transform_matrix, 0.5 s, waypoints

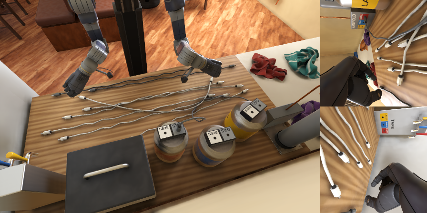R 333 -379 96, -27 -69 -67, 92 -38 2, 12, tips 15 28 124, 15 66 126, 7 44 74, -10 41 66, -22 40 59. L 406 356 100, -49 55 -68, -77 -64 3, 12, tips 15 -28 124, 15 -66 126, 7 -43 74, -10 -40 66, -21 -39 59. Base. Camera 911 -91 736, -50 15 -85, 28 96 0
right matrix: 0.267 0.925 -0.272 0.333 0.614 -0.381 -0.692 -0.379 -0.743 0.017 -0.669 0.096; gripper: 0.012; thumb: 0.015 0.028 0.124; index: 0.015 0.066 0.126; middle: 0.007 0.044 0.074; ring: -0.010 0.041 0.066; little: -0.022 0.040 0.059
left matrix: 0.423 -0.765 -0.485 0.406 -0.532 -0.643 0.550 0.356 -0.733 0.026 -0.679 0.100; gripper: 0.012; thumb: 0.015 -0.028 0.124; index: 0.015 -0.066 0.126; middle: 0.007 -0.043 0.074; ring: -0.010 -0.040 0.066; little: -0.021 -0.039 0.059
base: 0.000 0.000 0.000

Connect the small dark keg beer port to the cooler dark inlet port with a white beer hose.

right matrix: 0.329 0.880 -0.343 0.316 0.582 -0.475 -0.660 -0.363 -0.744 0.017 -0.668 0.090; gripper: 0.013; thumb: 0.016 0.028 0.124; index: 0.016 0.066 0.126
left matrix: 0.493 -0.613 -0.618 0.395 -0.476 -0.784 0.398 0.353 -0.728 0.098 -0.678 0.110; index: 0.014 -0.066 0.125
base: 0.000 0.000 -0.001
